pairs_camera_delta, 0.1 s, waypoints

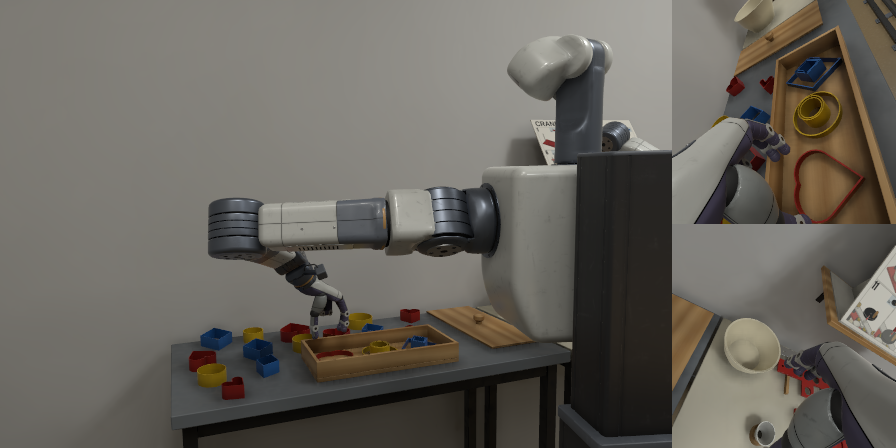R 657 -26 1366, 2 99 11, -6 -11 99, 96, tips 15 -12 123, 21 106 124, 4 106 125, -13 107 122, -28 104 102. L -17 258 1235, 3 99 11, -77 9 -64, 66, tips 15 -6 125, 24 -87 126, 7 -87 126, -10 -40 66, -21 -39 59. Base. Camera 1281, -3 -99 -11

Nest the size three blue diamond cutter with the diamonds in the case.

R: position x=+0 y=+0 z=+0 | L: position x=-85 y=+14 z=-16 rotation rx=+0.1 ry=+5.4 rz=+0.7 grip=+1 thumb thumb_x=+0 thumb_y=+0 thumb_z=+0 index index_x=+0 index_y=+0 index_z=+0 middle middle_x=+0 middle_y=-1 middle_z=+0 ring ring_x=+0 ring_y=+0 ring_z=+0 little little_x=+1 little_y=+0 little_z=+0 | base forward=+0 left=+0 turn_left=+0.0
